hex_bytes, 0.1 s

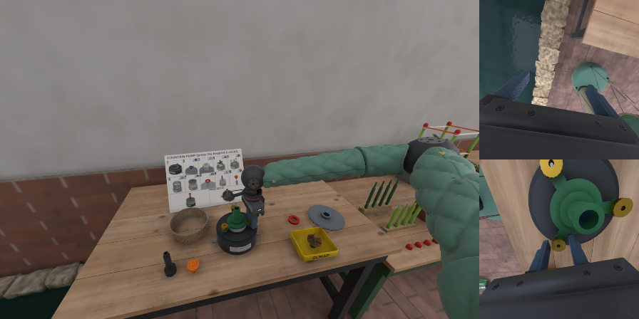R 50 527 506, 0 100 0, -36 0 93, 36. L -632 299 106, 0 100 0, 98 0 21, 110. Base. Camera 641, 0 44 90, 100 0 0

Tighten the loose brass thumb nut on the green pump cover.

8057FE7FE8037FC556ABA800800800800800800000800800800
